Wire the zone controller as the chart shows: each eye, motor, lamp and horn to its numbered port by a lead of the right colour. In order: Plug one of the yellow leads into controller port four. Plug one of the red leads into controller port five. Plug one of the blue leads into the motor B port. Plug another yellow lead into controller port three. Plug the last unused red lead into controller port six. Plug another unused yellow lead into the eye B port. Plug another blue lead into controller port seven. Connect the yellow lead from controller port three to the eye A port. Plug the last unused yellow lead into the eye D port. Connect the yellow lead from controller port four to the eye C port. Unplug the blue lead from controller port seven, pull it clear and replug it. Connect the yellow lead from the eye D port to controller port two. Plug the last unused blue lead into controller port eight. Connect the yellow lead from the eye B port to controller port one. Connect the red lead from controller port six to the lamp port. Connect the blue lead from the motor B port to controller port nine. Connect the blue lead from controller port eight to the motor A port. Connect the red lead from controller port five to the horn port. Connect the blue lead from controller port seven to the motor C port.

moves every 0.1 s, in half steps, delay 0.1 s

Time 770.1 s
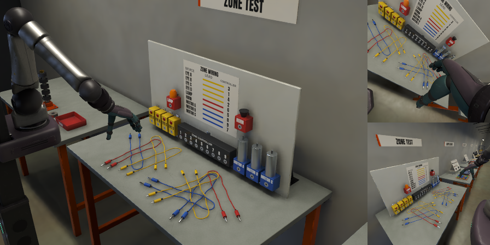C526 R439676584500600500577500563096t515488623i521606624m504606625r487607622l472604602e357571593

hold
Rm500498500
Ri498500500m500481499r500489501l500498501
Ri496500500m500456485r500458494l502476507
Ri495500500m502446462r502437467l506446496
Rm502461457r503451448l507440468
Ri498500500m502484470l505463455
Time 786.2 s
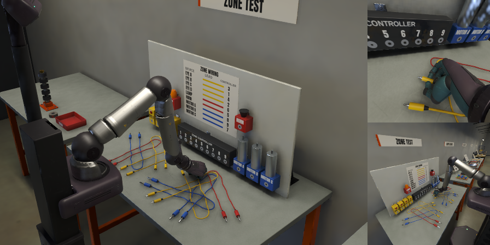C526 R512768649496588547600500509000t517535606i519556608m506544565r490541558l479541552e472637605

R485414532500544500500t502513493i503487492m500501498r499501498l500501498
R481420542500550500500
R479432551501552501500t502516491i503484490r500501499
R479446551503548500500t503518489i504483488r500502499e342488593
R482458551503542500500t503520487i504481486
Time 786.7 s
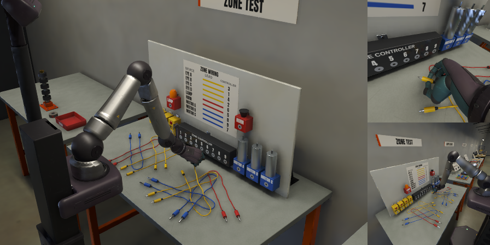C526 R510752656511588546597500477001t517535606i519556608m506545562r490542556l478542550e446626620

R482466551501536499500t503522486i504479485r500501500l500500501e375516568
R483470552501534499500e423510538
R481478563503542497500e482510514
R475492579501554499500t503518489i504482488
R471514589501564501500t502514492i502486491r500500499l500500499
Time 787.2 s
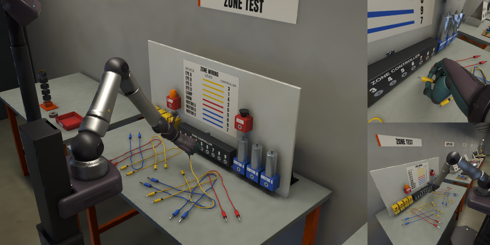C526 R507745668525587543587499451001t517535606i519556608m506545562r490543556l478542551e433629628

R471538589500564503500t502512493i502488493
R480554573500552503500t502514492i502486492
R494560551500536503500t503517490i502484489l501500501
R503548527t504519489i501483488r500500501
R505528510t504521487i503481487
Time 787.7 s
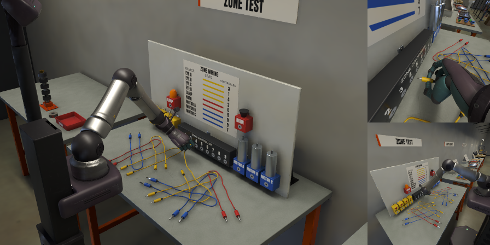C526 R504754684538587531564500423001t516535606i519556608m506545562r490543555l478542550e438646636

Rt503516490i503485490
Rt502512493i502489493m500501499r500501499l500501499
Rt503511494i502490494
Rr500500499
Ri498490494m500499501l500499501
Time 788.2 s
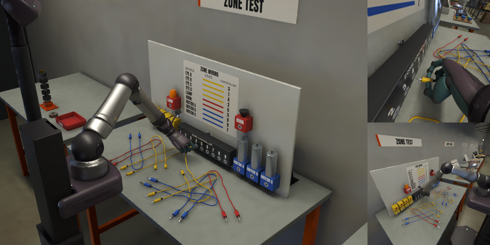C526 R504757685538587530562500422001t516535606i521556608m506546561r490544555l478543550e438648637

hold
R501498499
hold
hold
hold
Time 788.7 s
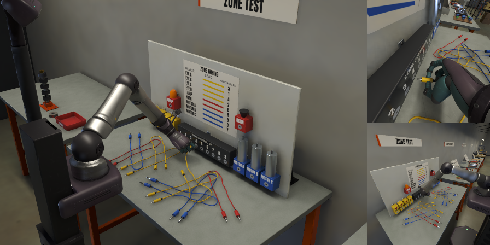C526 R504757685538587531562500422001t517534607i524555608m506545562r490544555l478542551e439648637

R503498497496512504500
R503498497491522510500
R501498499487530515500t504512494r499500501l501500500
R500500497488530516500
R500500497491522513500
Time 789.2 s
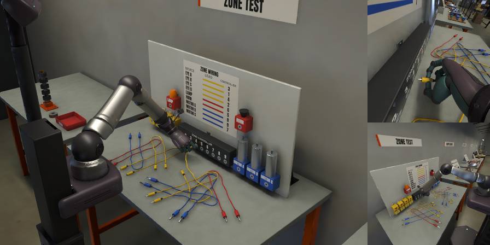C526 R505757685537591521553499415001t517535607i524555608m506545562r490543556l478542551e443653637

hold
hold
R500498497500500500500t505512493i497489493
hold
R500498497
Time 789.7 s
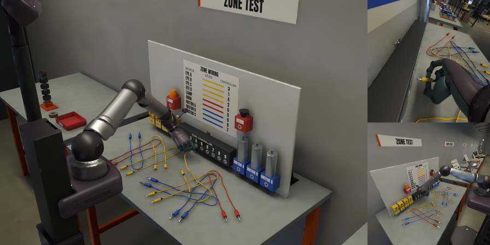C526 R504757685534593516546499411001t517534607i523555608m506545562r489543556l478542551e444655637

hold
hold
R497496497496506504500
R496496499493512507500
hold
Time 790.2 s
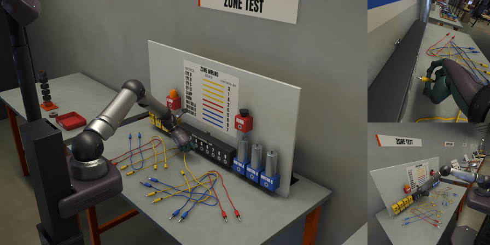C526 R504757685533593515545498411001t518534607i523555608m506545562r489543556l478542551e445656637

hold
hold
hold
hold
hold
R501498501497500503500
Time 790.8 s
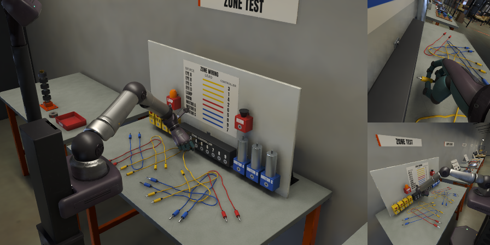C526 R504757685532594512542497409001t518534607i523555608m506545562r489543556l478542551e446658637

R503500505495498506500
R506500505496496507500
R506500505
R507498504
R509498505500500500500
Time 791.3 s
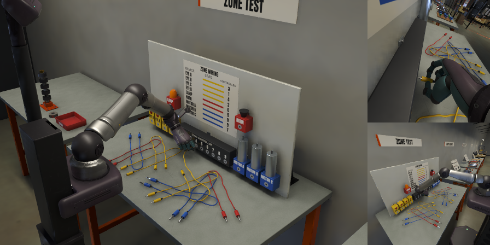C526 R505757686528595510544497410001t518534607i523556608m506545562r489543556l478542551e447660637

R509498505
R509496502
R507496501
Rt504514492i498487492
Rt505517490i499485490
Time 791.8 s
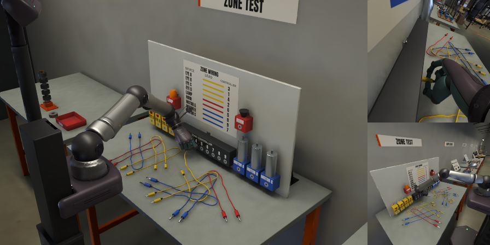C526 R506757687528595510544496410001t518534607i522555608m506545562r489543556l478542551e447662637

Rt506519489i500483489
R503496497t506521487
Rt506523485i504482488
Rt506524484i504481487
R502498494503496497500
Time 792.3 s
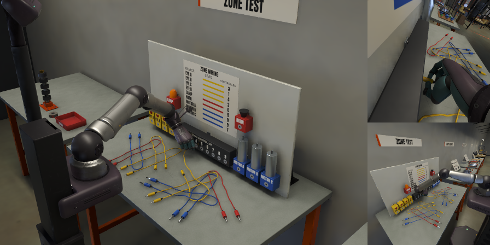C526 R506757688528595510544496410001t518534606i519555608m506545562r489543556l478542551e447662638

R505498494505490494500
R505496494508486491500e483468498
R507496495512484489500
R507496495512482489500
R507496495512482489500
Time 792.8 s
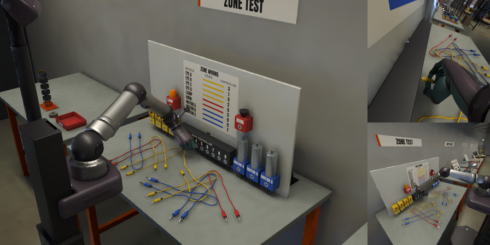C526 R506757688532593517551498414000t518535606i519555608m506545562r489543556l478542551e444656637

R507496495509486490500
hold
R504494498503496497500
hold
R504494498
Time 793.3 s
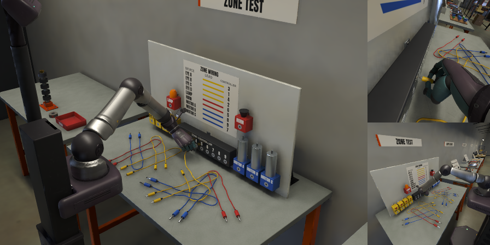C526 R507757688534591524558499419000t518535607i519556608m506545562r489543556l478542551e443653637

hold
R506496500
R510494504
R512492508
R515494510
R518494513
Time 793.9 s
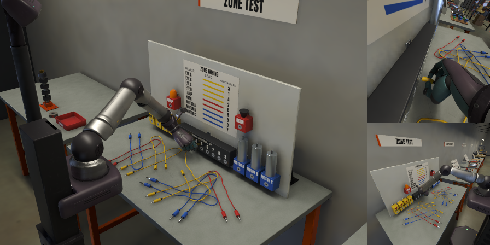C526 R507757688534591524558499419000t518535606i519556608m506545562r489543556l478542551e443654637

R521494513
R522494514
Rt504522486i505479485
hold
hold
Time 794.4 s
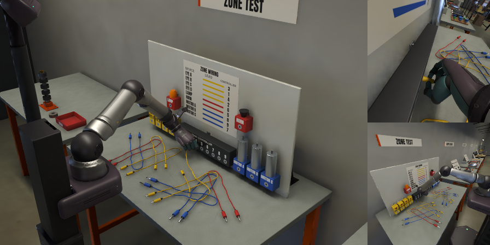C526 R509757690534591524558499419000t516535606i519556608m506545562r489543556l478542551e444655637

hold
R504496501
R498496496t504517490i504483489
R497496495t501506497i501494497
Rt500499500i500501500
Rt500497501i500503500
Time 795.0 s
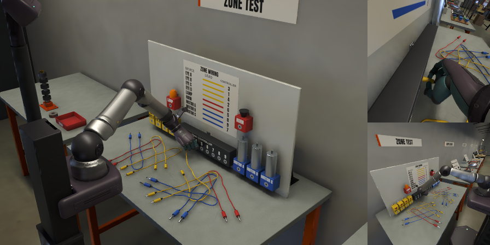C526 R509757689534591524558499419001t515535606i518556608m506545562r489543556l478542551e444654637

Rt500495501i500504500
hold
Rt500498499i499504500m500500501r500499501l500500501
Rt501501499i499502499m500499505r500498503l500498504
Rt502502499m500499506r501497505l500499503
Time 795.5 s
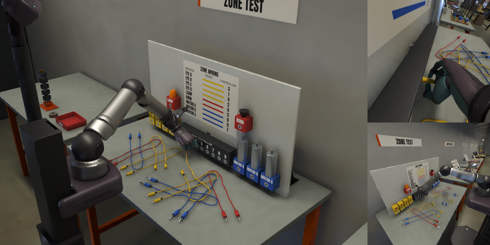C526 R509756689534591524558499419009t515530606i518562608m506545563r490543557l478541552e444654637

R498498496m500500506r500498506l501499505
Rt501501500m500500506r500500504
Rm500500505r500501503l500500503
R496494496t500497500i499503500m500499503r500500502l500500502
R487480488m500500502r500500502
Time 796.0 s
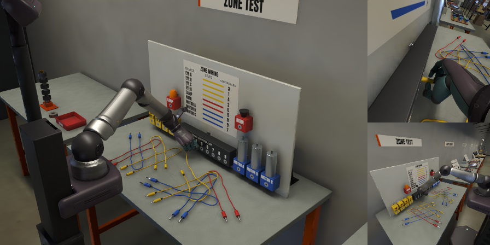C526 R509756689534591524558499419007t517532606i518563608m506544573r490541564l478540558e444654637

R476464479i500502500
R461450463r500500501
R448444453l501499501e465420479
R442446448e459420477
R443456449
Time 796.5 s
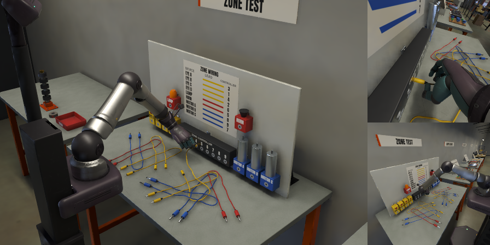C526 R500747683534591524558500419011t517529606i518565608m506544574r490541566l479539559e438640633

R461472463
hold
hold
hold
hold
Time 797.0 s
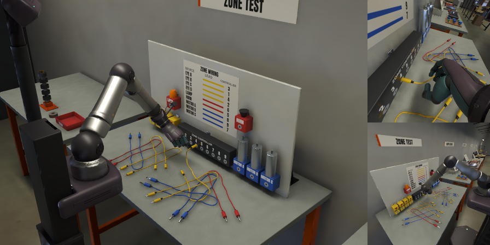C526 R496744678534591524558500419011t517529606i518565608m506544574r490541566l479539560e435635631

R500496497 B500496500
B500484500
B500468500
B500455500
B501449500
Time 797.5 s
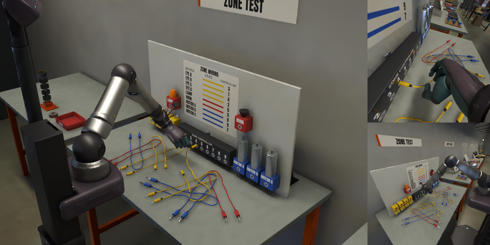C526 R501744672535591524558499419011t517529606i518565608m506544574r490541566l479539560e443634622

B501450500
R496500502 B500459500
B500473500
hold
hold
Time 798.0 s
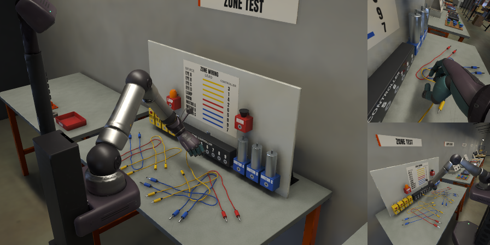C526 R516744654534591524558500419011t517529606i518565608m506544574r490541566l479539560e455634608

hold
hold
hold
hold
hold
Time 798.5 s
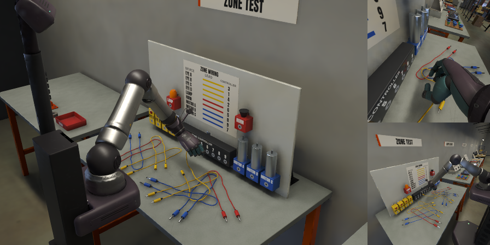C526 R515744656534591524558499419011t517529606i518565608m506544574r490541566l479539560e455634609

hold
R504500463500510500500t500498501i499502500
R507502426500524500500
R511504397501544499500t500499500i500501500
R514504392501562499500
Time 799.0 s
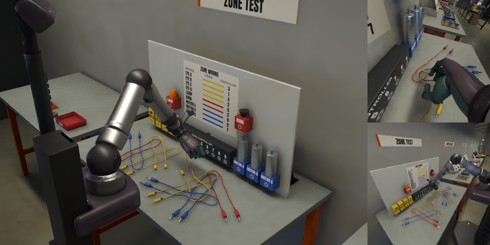C526 R516744647537591520549500413013t517527607i517567608m506544574r490541566l479539560e456632607

R511506395501572499500
R511506400501578499500e532516497
R510506405499580499500e546520490
R510506407499580499500e565522481
R513506410499580499500e587522465
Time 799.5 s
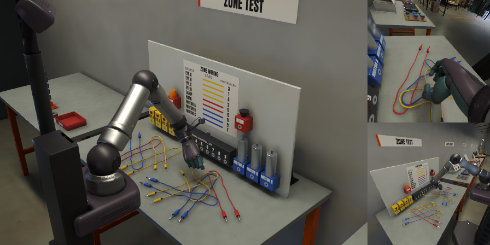C526 R519746625544590498496500400013t517527606i517567608m506544574r490541566l479539560e464635605

R512508411499578499500e601522450
R513508413499578499500e610526437
R513510413499578499500e612530426
R515510411500580497500e611532414
R516512410500580497500e605534406
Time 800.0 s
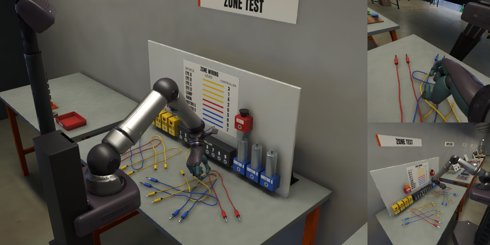C526 R522748606537589474443500418013t517527606i517567608m506544574r490541566l479539560e486640592

R516512407499580499500e598534399
R516514404500578500500e591536391
R517518400500578500500e588540375
R518524398499576499500e578544371
R516536407499564499500e565550381
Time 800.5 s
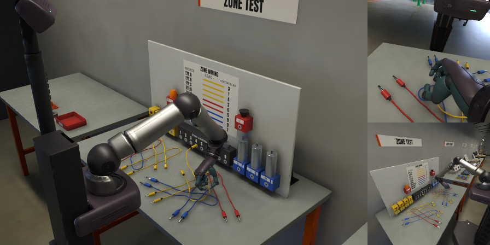C526 R524751586518589457408500462013t517527606i517567608m506544574r490541566l479539560e505647568

R511542424500546500500e547548411
R504534453500526500500
R502520477
hold
hold
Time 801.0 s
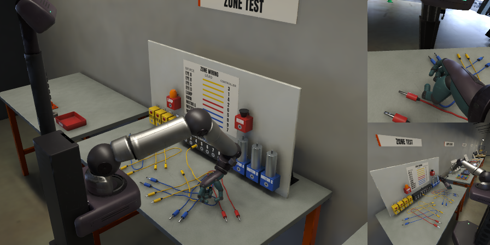C526 R526757576509588454402500482013t517527606i517567608m506544574r490541566l479539560e511653556

R499498499500500500500
R499498499
R511504494
R530514484
R548526476
R556536473500502500500
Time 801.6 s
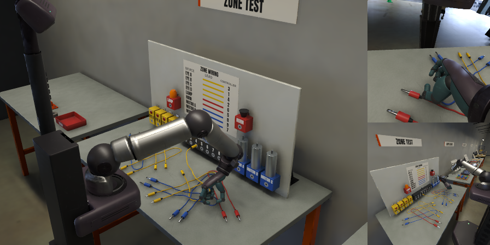C526 R531760574508588454402500482013t517527606i517567608m506544574r490541566l479539560e512656556

R551542476
R540544479
R526542486
R512536492
R503526497
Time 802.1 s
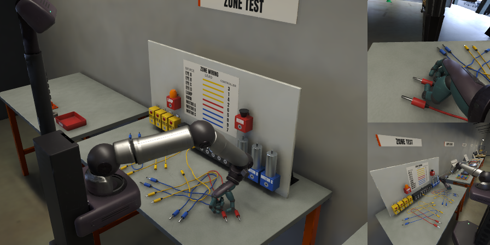C526 R538768571508588453401500483013t517527606i517567608m506544574r490541566l479539560e514666556

hold
R499504499
hold
Rt500505500i500495500
R499500499
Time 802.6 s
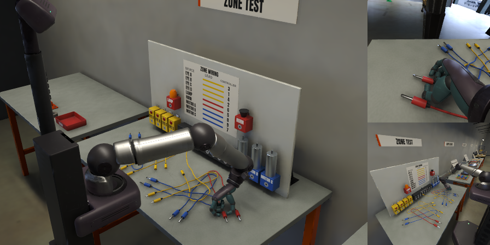C526 R538770571508588454401500483012t517528606i517566608m506544574r490541566l479539560e514667557

Ri500495500
Rt500497500i501495500
Ri501495500
Ri501495500
Ri500495500
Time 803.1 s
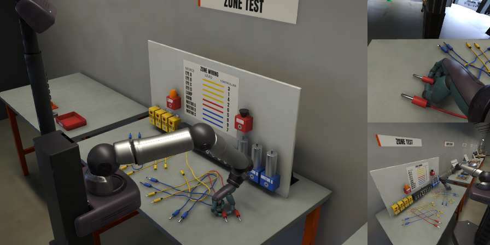C526 R538770571508588454401500483008t517528606i519558608m506544574r490541566l479539560e514667557

Ri500495500
Rt500502499i500498498
R500500500t501507497i501496496m500500498r500500498l500500498
Rt501510497i502493495m500500497r500500497
Rt500504499i501495498m500500497r500500497l501500497
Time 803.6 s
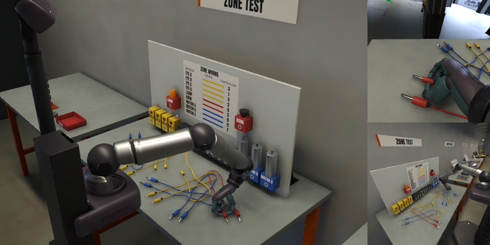C526 R538770571508588454401500483004t518531606i519557608m506544572r490541564l479539558e514668557

Rt500501499i501495498m500500497r500500497
Rm500500497r500500497l501501497
R499500499m500500497r500500497
Rm500500497r500500497l500500498
R499500499m500500497r500501497l500500498
hold
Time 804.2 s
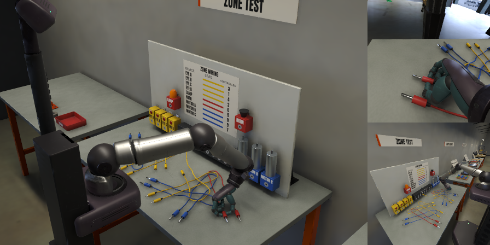C526 R538770571508588454401500483004t518531606i519557608m506544567r490540559l479540554e514668557

Rm500500497r500501498l500501498
hold
hold
R497478500500498500500t500504498i501492496m500501500r499501499l500501500
R495454506500494500500t500507497i501490494m500501500
R489428522501482499500r500501499l500501500
